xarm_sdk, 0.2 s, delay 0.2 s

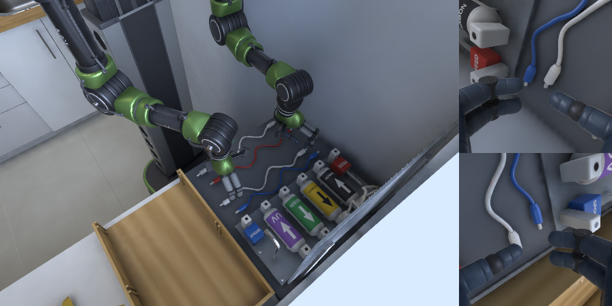R 470 -128 59, 48 -16 -86, 82 -27 51, 26, tips 0 -22 130, 12 21 131, -12 21 130. L 504 162 57, 52 17 -84, -83 -14 -54, 25, tips 0 22 129, 12 -21 130, -12 -21 130. Base. Camera 744 -357 808, -42 36 -83, 69 72 -4
right.set_servo_cartesian([469.9, -127.7, 58.7, 149.6, -0.2, 71.6])
right.set_gripper_position(173)
right.move_thumb(0.0, -21.8, 129.6)
right.move_index(11.5, 20.8, 130.5)
right.move_middle(-11.5, 21.0, 130.4)
left.set_servo_cartesian([503.9, 161.9, 56.6, -147.0, 3.7, -77.7])
left.set_gripper_position(172)
left.move_thumb(0.0, 21.9, 129.5)
left.move_index(11.5, -20.8, 130.3)
left.move_middle(-11.5, -20.6, 130.2)
base.move(0.0, 0.0, 0.0)

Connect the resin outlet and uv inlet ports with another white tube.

right.set_servo_cartesian([471.7, -132.8, 36.1, 152.7, 16.4, 75.9])
right.set_gripper_position(172)
right.move_thumb(0.0, -21.6, 129.8)
right.move_index(11.5, 20.9, 130.6)
right.move_middle(-11.5, 20.9, 130.5)
left.set_servo_cartesian([505.8, 161.1, 38.3, -155.8, 17.0, -88.9])
left.set_gripper_position(171)
left.move_thumb(0.0, 21.7, 129.4)
left.move_index(11.5, -20.5, 130.2)
left.move_middle(-11.5, -20.4, 130.1)
base.move(0.1, 0.1, 0.0)
